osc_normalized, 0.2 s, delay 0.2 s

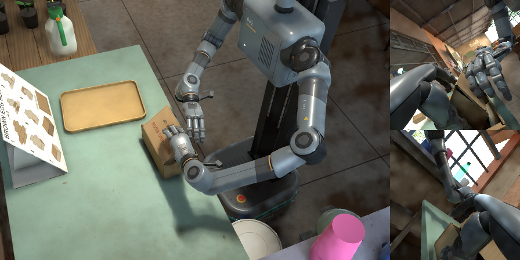R 419 89 868, 28 60 -75, 29 69 66, 64, tips 17 6 124, 27 87 124, 6 87 125, -16 88 121. L 510 104 908, -10 -65 -75, 1 75 -66, 87, tips 17 5 124, 28 -97 126, 6 -100 125, -17 -99 121. Base. Camera 962 914 2080, -35 -54 -76, -87 49 4

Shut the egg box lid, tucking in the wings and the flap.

[0.014, 0.000, 0.004, 0.000, 0.000, 0.000, -0.34, 0.000, 0.000, 0.000, 0.000, 0.000, 0.000, 0.000, 0.000, 0.000, 0.000, 0.000, 0.000, 0.000, 0.000, 0.000, 0.000, 0.000, 0.000, -0.81, 0.002, 0.007, -0.003, 0.000, 0.000, 0.000, 0.000, 0.000, 0.000, 0.000, 0.000, 0.000, 0.000, 0.000, 0.000]
